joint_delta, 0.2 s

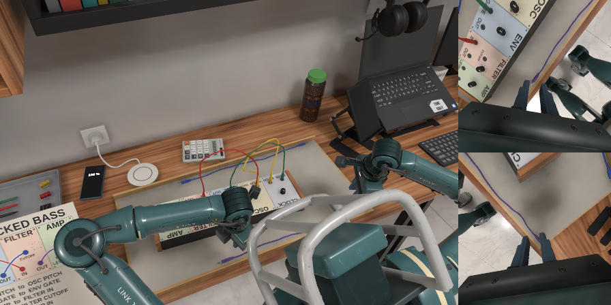R joints 102 78 -77 129 -83 101 -19, 360 -315 133, 22 -2 -97, 91 -34 22, 21. L joints 119 33 -92 127 -73 85 28, 328 71 134, 19 -4 -98, -90 -41 -16, 21. Torso joints 193. Base. Camera -104 229 919, 66 -23 -71, -32 -95 0

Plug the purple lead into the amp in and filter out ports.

R498467488483471565454500 L497458489454533552445500 B500500500
